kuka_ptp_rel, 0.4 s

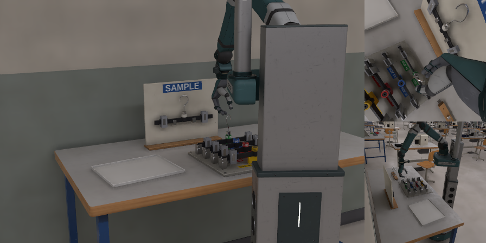R joints -22 46 104 30 -21, 467 170 192, -44 -42 -80, 57 55 -60, 35, tips 15 22 124, 21 72 125, 4 72 125. Torso joints 817. Base. Camera -1447 354 593, 97 1 -23, 0 -100 -1

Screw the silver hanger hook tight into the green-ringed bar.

PTP_REL {A1 -3.79, A2 -2.00, A3 4.45, A4 -2.60, A5 -44.98}
GRIP(36.2)
